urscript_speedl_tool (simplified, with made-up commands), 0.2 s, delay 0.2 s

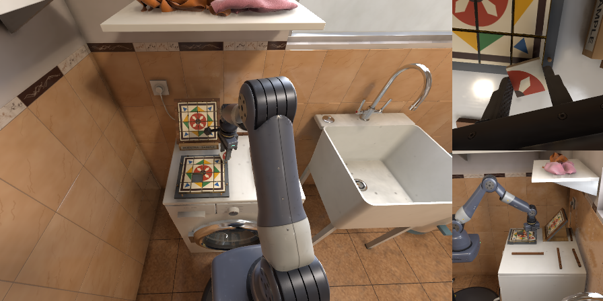R -5 646 555, -10 99 -4, -40 0 92, 44. Base. Camera 711, 0 75 66, 100 0 0

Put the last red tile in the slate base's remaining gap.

speedl(in_tool([0.247, 0.059, 0.025, 0.23, 0.02, -1.94]), a=5)
rq_move(164)
set_base([0.000, 0.000, 0.00])
